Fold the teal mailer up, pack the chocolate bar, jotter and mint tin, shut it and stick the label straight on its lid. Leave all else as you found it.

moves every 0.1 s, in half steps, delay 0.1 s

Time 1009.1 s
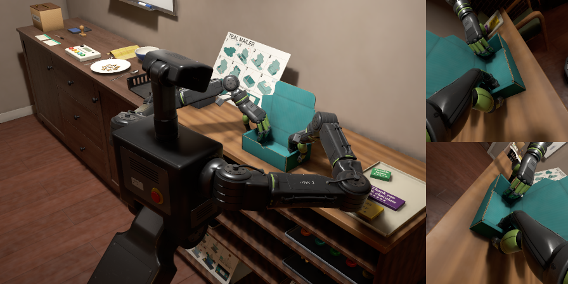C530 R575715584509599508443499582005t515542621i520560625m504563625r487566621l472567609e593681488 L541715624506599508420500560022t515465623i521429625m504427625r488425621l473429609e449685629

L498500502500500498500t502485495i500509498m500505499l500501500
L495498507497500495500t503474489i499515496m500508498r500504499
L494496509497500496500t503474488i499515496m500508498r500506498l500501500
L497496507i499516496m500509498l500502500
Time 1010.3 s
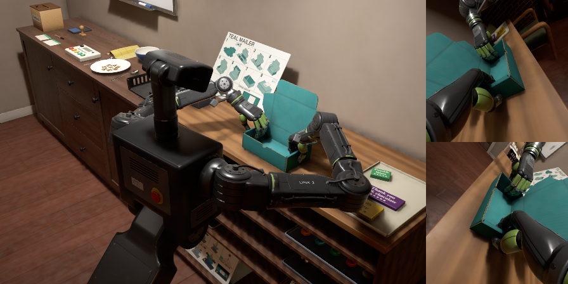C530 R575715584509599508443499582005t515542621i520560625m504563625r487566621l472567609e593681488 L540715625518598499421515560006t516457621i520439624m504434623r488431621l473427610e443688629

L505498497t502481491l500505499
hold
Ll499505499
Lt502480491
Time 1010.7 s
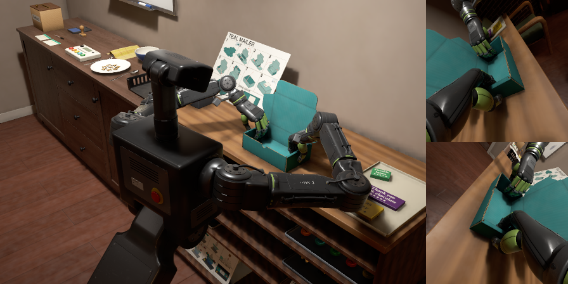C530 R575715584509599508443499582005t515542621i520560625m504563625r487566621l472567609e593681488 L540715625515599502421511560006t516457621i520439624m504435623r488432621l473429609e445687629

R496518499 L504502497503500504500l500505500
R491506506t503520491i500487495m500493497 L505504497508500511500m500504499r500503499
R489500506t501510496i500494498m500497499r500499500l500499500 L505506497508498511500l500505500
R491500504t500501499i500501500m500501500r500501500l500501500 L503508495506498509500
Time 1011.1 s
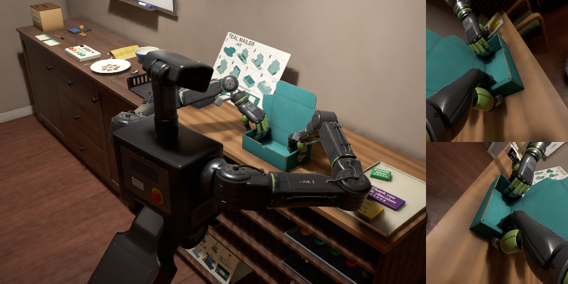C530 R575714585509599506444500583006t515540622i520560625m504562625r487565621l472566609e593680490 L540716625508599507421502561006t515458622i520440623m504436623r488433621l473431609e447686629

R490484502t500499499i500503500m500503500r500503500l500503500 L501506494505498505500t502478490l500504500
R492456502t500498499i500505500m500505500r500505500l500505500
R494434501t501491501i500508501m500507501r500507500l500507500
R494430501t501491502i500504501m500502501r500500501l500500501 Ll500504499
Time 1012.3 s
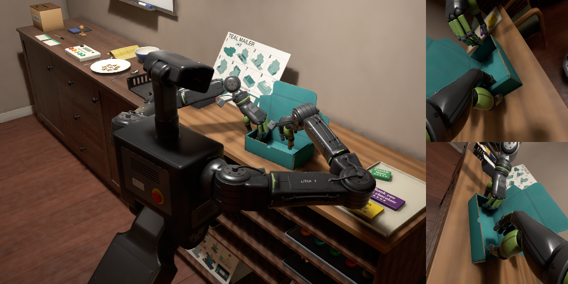C530 R563698587510597524479478595036t515522624i521572625m504572625r487573622l472575609e594675485 L541716625507599508420501560004t516456622i521438624m504436624r488434621l472434609e448685629

R464494503517532505500t500498500i500502500m500502500r500502500l500502500 Lt500481491l501503500
R464494503519532504500
R464494505519532504500t500498500m500502500
R464494505519532504500i500501500r500501500l500501500
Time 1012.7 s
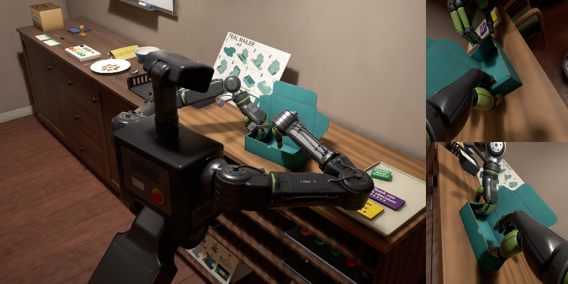C530 R554697589514592536507463593040t515519624i521574625m504575625r487575622l473577609e593679489 L541716625507599508420501560004t516456622i521438624m504436624r488434621l472435609e448685629

R463494508519532504500i500501500r500502500l500502500
R461496510517532505500t500499500i500501500m500501500
R455500518517532505500t500499500i500502500m500501500 Lt499481492m500506498l502504499
R444502526517532505500t500499500i500501500
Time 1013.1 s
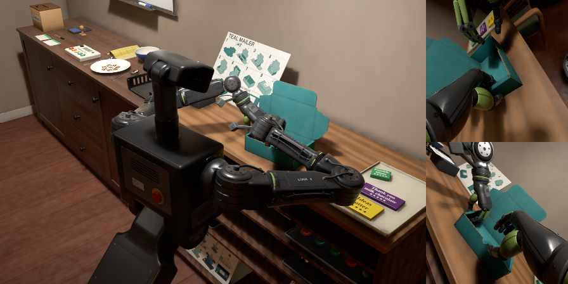C530 R546697592520587544530451582043t515518624i521576625m504576625r487576622l473578609e590684502 L541716624507599508420501560004t516456622i521438624m504436624r488434620l473435609e448685629

R435506542515524503500e449516609
R429514562508514500500e442512606
R435524563504506499500e441512588 Lt499480491i500513496m501507498r500501500l501502499
R447538550
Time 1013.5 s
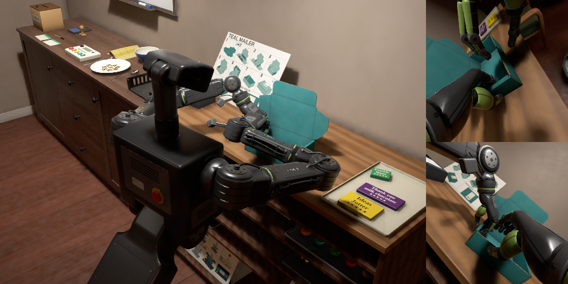C530 R533700603524585547539447576043t515518624i521576625m504576625r487576622l473578609e578688525 L541716625507599508420501560004t516456623i521437625m504436624r488434621l473435609e448685629

R470530531500500500500
R488512511
hold
Lt498482491m500507497r500502500l501501500
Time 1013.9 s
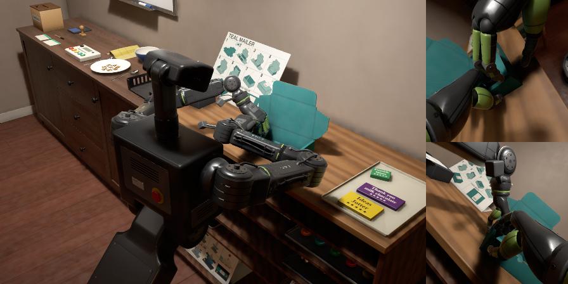C530 R529704608524585547539447576043t515518624i521576625m504576625r487576622l473578609e574690529 L541716625507599508420501560004t516456623i521438625m504436624r488434621l473435609e448685629

hold
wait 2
R501496494 L498506500500500502500
hold
R499496496
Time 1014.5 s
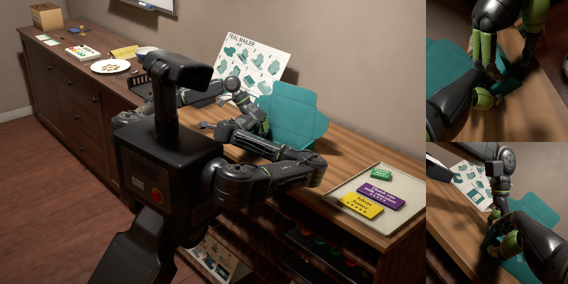C530 R529704607524585547539447576043t515518624i521576625m504576625r487576622l473578609e574690528 L541716625507599508420501561004t516456622i521438625m504436624r488435621l473435609e448685629

hold
hold
R502500498500498500500
R515506495500486500500 Lt498481491m501508496
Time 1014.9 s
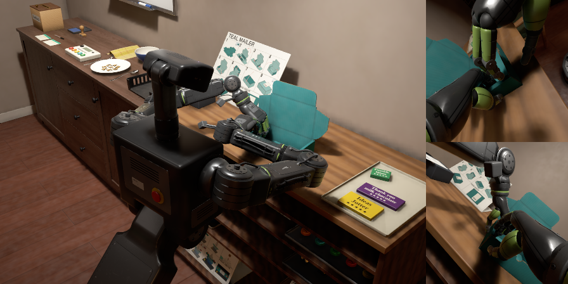C530 R529704607523585548537447576043t515518624i521576625m504576625r487576622l473578609e574690528 L541716625507599508420501561004t516456622i521438625m504436624r488435621l473435609e448685629

R527512492500474500500
R521512492500480500500
R507510494 L498506498
R498506498
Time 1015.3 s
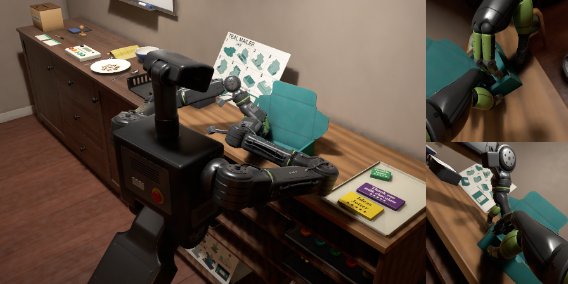C530 R532707606518585550528447580043t515518624i521576625m504576625r487576622l473578609e580691519 L541716625507599508420500560004t516456622i521438625m504436623r488435621l473435609e448685629

R498502498
hold
hold
R502508498 L498510500
R503520495 L496514501
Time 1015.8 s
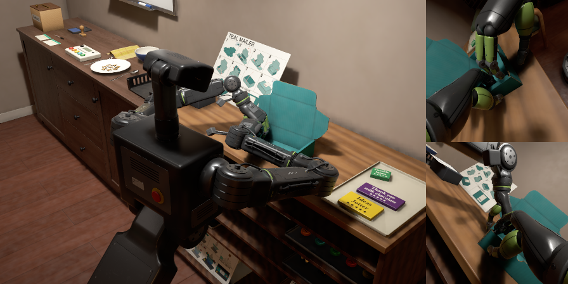C530 R532707606518585550528447580044t515518624i521577625m504576625r487576622l473578609e580692519 L541716625507599508420501560004t516456622i521438625m504436623r488435621l473435609e448685629

R503528495e502510491 L496518501
R506534499e502508491 L496522501
R508536500i500494500 L496522501
R509540502i499491500 Lt498482492r501502499l500502500
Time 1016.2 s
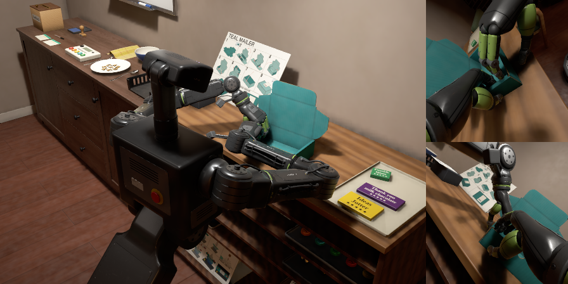C530 R532709605518583553528444578047t515518624i522584625m504576625r487576622l473578609e581694517 L540716625508599509420501560004t515456622i521438625m504436623r488435621l473435609e447685629

R509540504i499488500
R511542504i499485500
Ri499482500
Ri498479499
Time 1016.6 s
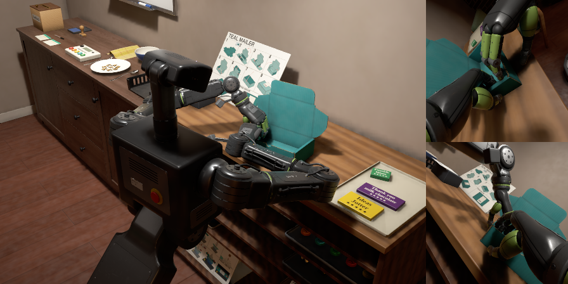C530 R532710604517581555527442577049t515518624i522587625m504576625r487576622l473578609e581695516 L540717625508599509420501560004t514456622i521438625m504436623r488435621l472435609e447685629

Ri498477499
Ri498475498
Ri498473497
Ri498471497
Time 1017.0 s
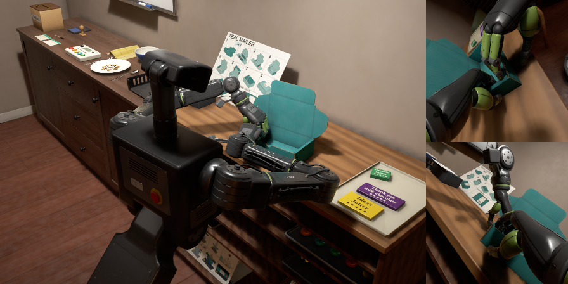C530 R532710604517581556527442577049t515518624i522586626m504576625r487576622l473578609e581695516 L540717624508599509420501560004t514456622i521438625m504436623r488435621l472435609e447685629

R511536506i498470496 Lt500482492i499514495r500501500l501503499
R509516506i499469495
R508490507i499468495
R507464503i499469494e502464518
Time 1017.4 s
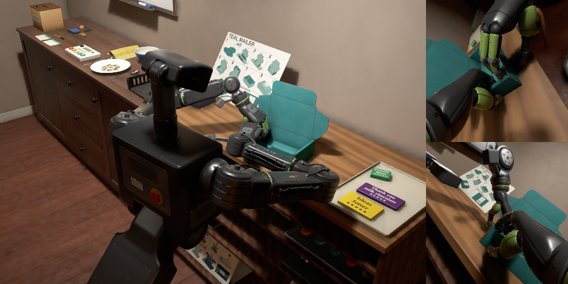C530 R533707605518583553528444578042t515518624i520573626m504576625r487576622l473578609e581693517 L540717624508599508420501561004t514456622i521438625m504437623r488435621l473435609e447685629

R509446492i500480495e508456509 L496518503
R535436470i501505501e525458472 L504508497t504476488m500505500r499502500l500500501
R563446450496502501500t500498500i501520504m500502500r500502500l500502500e541462434 L511498492t503482492i500510497m500504500
R574458454487504507500i501521504e539462431 L510498490t501493497i500503499m500501499r500501500l500501500
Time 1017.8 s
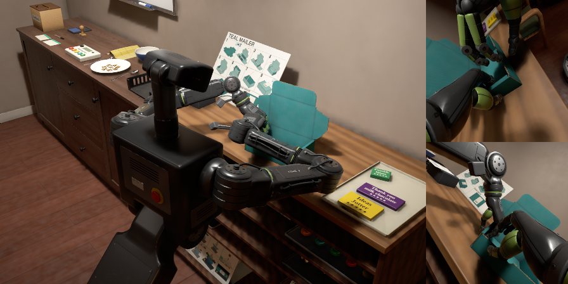C530 R540697600518585549529448580038t515517624i521564624m504576625r487577622l473579609e586684511 L541716624507599508420500560004t515456623i521438625m504436624r487435621l473435609e449685629

R571464467476504511500t500496500i500516502m500503500r500503500l500503500e524454450 L505494493t499501500i500499500m500499499r501499500l500499499
R556472482468504513500m500503500r500503500l500503500 L499470496t499503500i500497500m500497499r501496500l500498499
R544480495466506513500t500496500i500506500m500504500r500504500l500504500 L498442498t499505500i500496500m500496500r500494500l500494500
R539486502466506513500 L496430499t500517501i500491500m500491501r500493500l500492500
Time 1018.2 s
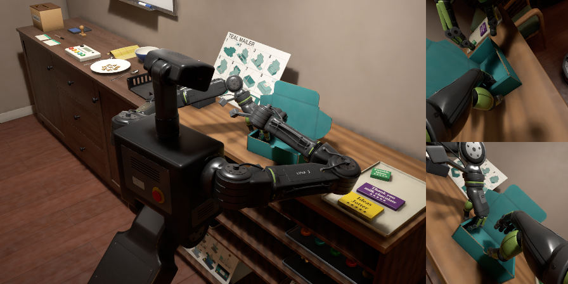C530 R554691595511595528536470588052t514513624i521580625m504580625r487581622l473583609e590675505 L542710623506599508420500560011t515460623i521434625m504433623r488432621l473433609e450682629

R538488504466506513500t501496500i500504500m500504500r500504500l500503500 L496432499500498500500t500515501i500494500m500493501r500497500
R537488502466506513500i500503500l500503500 L489452498498486500500t500513501i500496500m500495501
R540488498468508513500t500496500i500504500m500504500r500504500l500504500 L481472498496472501500t500508500r499498500l499497501
R554496472481514508500t500497500 L477478499496466501500m500501501
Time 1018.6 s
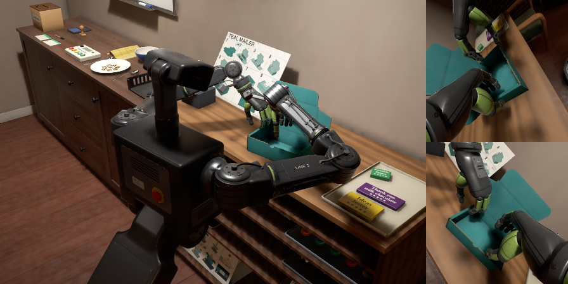C530 R562689594501600503542497591060t515509624i521584625m504585625r487585622l473588609e588669509 L540700623505600507414501551035t514476624i521428625m504426625r488428621l473426609e448677630

R570502444495520503500t500496500i500504500m500503500r500504500l501500500 L475480499496464501500t501504500i500498500m500499500r499497500l500497500e465482507
R581506430500522500500m500502500l500501500 L479480496494464501500m500499500e471482506
R581506428500524500500t500496500i500503500m500503500r500503500l500503499e519502423 L479480496495466503500t500503500i500497500m500498500r500498500l500497500
R581506430500524500500 L477480499496466503500l500498500
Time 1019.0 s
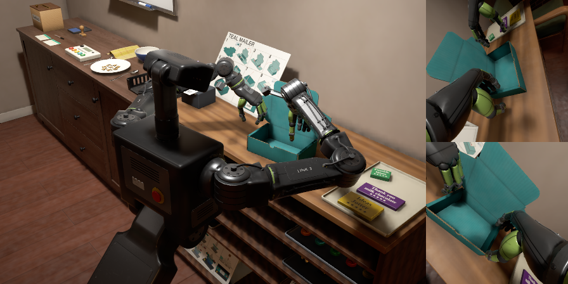C530 R577690583500600500554500584067t515506624i521588625m504588625r487589622l473590609e593670494 L536696623503600505404501529039t515480624i521426625m504425625r487425621l473423609e441674631

R580504434500522500500t500497500i500503500m500503500r500503500l500502499 L476480503496464501500t500503500i500498500m500498500r500498500l500498500
R578512435500520500500i500502500 L476486503496464501500
R578516435500516498500l499503499 L476484503496466501500t500502500i500498500m500498500r500498500l500499500
R578522435498512498500 L475486505496466501500
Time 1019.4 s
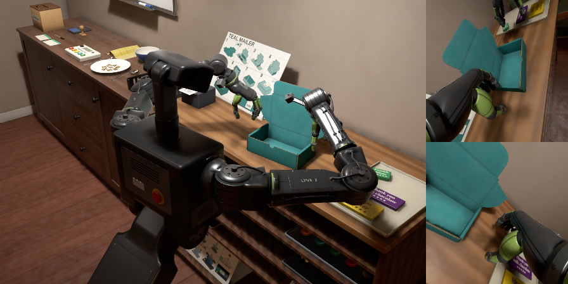C530 R595693569499600500567500574073t515503624i521591625m504591625r487592622l473590609e594672477 L531692624501600502400501503044t515483624i521424625m504423625r487423621l473421609e435671632

R579526437500508500500 L475490505498466500500t500501500m500499500r500498500l500499500
R579530437500504500500 L473492508498466500500
R577532437e488502433 L473492510498464500500
R577532439500504498500e486504442 L472494512500464500500
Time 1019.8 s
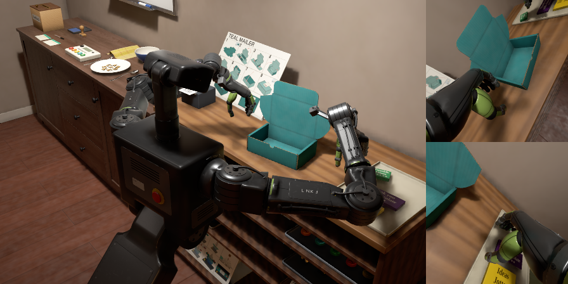C530 R615700553499600500571501571074t515503624i521591625m504591625r487592622l473592608e592675462 L524690626500600500404500473047t515484624i521422625m504422625r487421621l473420609e430669632

R577530439e488504451 L472496512500466500500
R577532439500504500500 L472500512500466500500
R569528441 L472500512500466500500
R542514465 L472494514500466500500
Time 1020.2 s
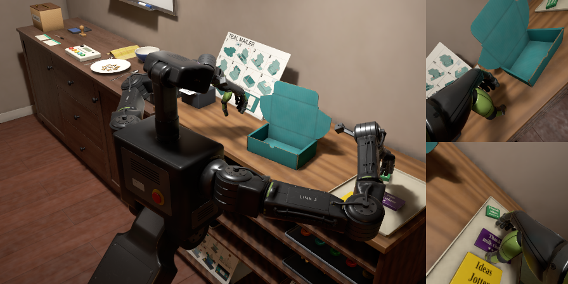C530 R632707540499600500573501569074t515503624i521591625m504591625r487592622l473592608e589676452 L519689629501600500414500448047t515484624i521422625m504422625r487421621l473420609e427668632

L472500514500466500500
R498498500 L481498508500480500500
hold
hold
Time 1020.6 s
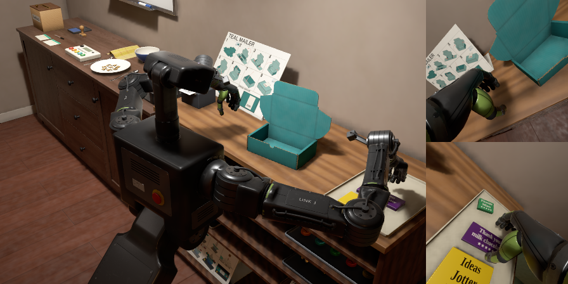C530 R634708538500600500573500569074t515503624i521591625m504591625r487592622l473592608e589676452 L515690631501600500424500435047t515484624i521422625m504422625r487421621l473420609e425668631

hold
hold
L498500500
R495496503
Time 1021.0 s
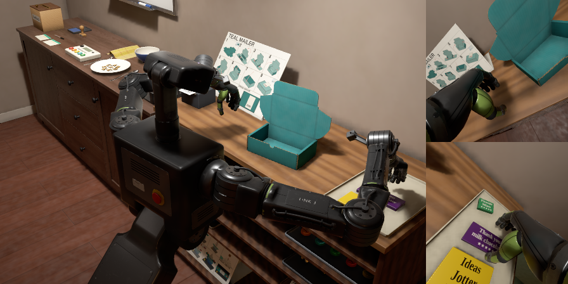C530 R634708538500600500573500569074t515503624i521591625m504591625r487592622l473592608e589676452 L515690631500600500423500436047t515484624i521422625m504422625r487421621l473420609e425668631

L496500499
hold
hold
hold
R498516498
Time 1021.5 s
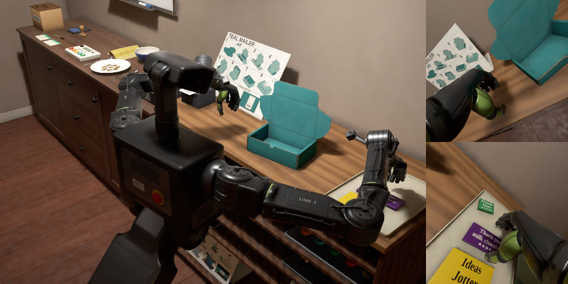C530 R634708539500600500573500569074t515503624i521591625m504591625r487592622l473592608e589676452 L515690631500600500423500436047t515484624i521422625m504422625r487421621l473420609e425668631

R500534498
R500534498
R500524500
R498516500
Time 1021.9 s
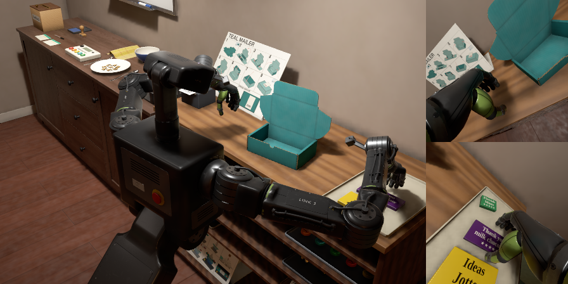C530 R634714539499600500573500569074t515503624i521591625m504591625r487592622l473592608e589678451 L515690631500600500423500436047t515484624i521422625m504422625r487421621l473420609e425668631

R498512500
R503508504
R506504507
R508504509
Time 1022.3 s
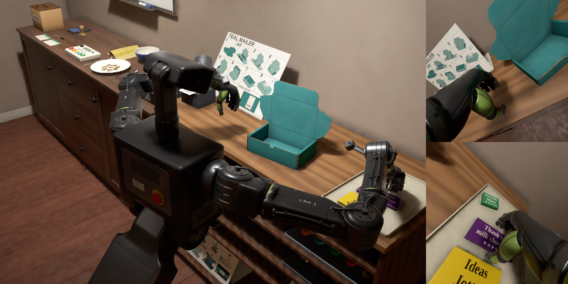C530 R635717539499600500573500568074t515503624i521591625m504591625r487592622l473592608e589678452 L515690631500600500423500436047t515484624i521422625m504422625r487421621l473420609e425668631

R508502509t500501500r500495500l500497501
R503500504t500506500i500498500m500499500r500494500l500496501
R496498499t500512501i500495501m500497500
hold
